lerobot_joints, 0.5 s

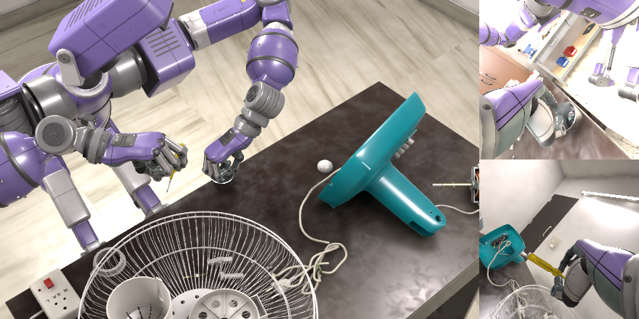R joints 143 53 -72 128 -116 48 -135, 519 -11 292, 48 39 -78, 52 60 61, 2, tips 19 34 106, 19 56 108, 6 45 63, -10 43 55. L joints 1 107 28 130 -46 46 98, 386 174 30, 18 -14 -97, 27 96 -9, 0, tips 17 -37 106, 19 -52 108, 7 -44 68, -10 -41 61. Torso joints 212. Camera 1203 -369 1143, -55 40 -73, 61 79 -3
{"right_j1.pos": 142.9, "right_j2.pos": 52.7, "right_j3.pos": -72.4, "right_j4.pos": 128.0, "right_j5.pos": -115.7, "right_j6.pos": 47.7, "right_j7.pos": -134.9, "right_grip.pos": 2, "right_thumb_x.pos": 18.6, "right_thumb_y.pos": 33.7, "right_thumb_z.pos": 106.4, "right_index_x.pos": 19.3, "right_index_y.pos": 56.5, "right_index_z.pos": 107.5, "right_middle_x.pos": 6.4, "right_middle_y.pos": 44.7, "right_middle_z.pos": 62.8, "right_ring_x.pos": -9.9, "right_ring_y.pos": 42.7, "right_ring_z.pos": 55.3, "left_j1.pos": 1.4, "left_j2.pos": 107.2, "left_j3.pos": 27.9, "left_j4.pos": 130.2, "left_j5.pos": -45.8, "left_j6.pos": 45.8, "left_j7.pos": 97.7, "left_grip.pos": 0, "left_thumb_x.pos": 17.2, "left_thumb_y.pos": -36.8, "left_thumb_z.pos": 106.3, "left_index_x.pos": 19.4, "left_index_y.pos": -51.8, "left_index_z.pos": 107.8, "left_middle_x.pos": 6.6, "left_middle_y.pos": -43.8, "left_middle_z.pos": 68.2, "left_ring_x.pos": -9.8, "left_ring_y.pos": -41.0, "left_ring_z.pos": 60.7, "t1.pos": 212.3}

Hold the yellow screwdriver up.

{"right_j1.pos": 142.9, "right_j2.pos": 52.7, "right_j3.pos": -72.4, "right_j4.pos": 128.0, "right_j5.pos": -115.7, "right_j6.pos": 47.7, "right_j7.pos": -134.9, "right_grip.pos": 1, "right_thumb_x.pos": 19.7, "right_thumb_y.pos": 40.2, "right_thumb_z.pos": 104.0, "right_index_x.pos": 20.4, "right_index_y.pos": 48.7, "right_index_z.pos": 102.8, "right_middle_x.pos": 6.5, "right_middle_y.pos": 44.7, "right_middle_z.pos": 62.7, "right_ring_x.pos": -9.9, "right_ring_y.pos": 42.4, "right_ring_z.pos": 55.6, "left_j1.pos": 1.4, "left_j2.pos": 107.2, "left_j3.pos": 27.9, "left_j4.pos": 130.2, "left_j5.pos": -45.8, "left_j6.pos": 45.8, "left_j7.pos": 97.7, "left_grip.pos": 6, "left_thumb_x.pos": 17.2, "left_thumb_y.pos": -31.6, "left_thumb_z.pos": 106.8, "left_index_x.pos": 18.4, "left_index_y.pos": -60.8, "left_index_z.pos": 107.9, "left_middle_x.pos": 6.6, "left_middle_y.pos": -43.8, "left_middle_z.pos": 73.5, "left_ring_x.pos": -9.8, "left_ring_y.pos": -40.1, "left_ring_z.pos": 66.0, "t1.pos": 212.3}
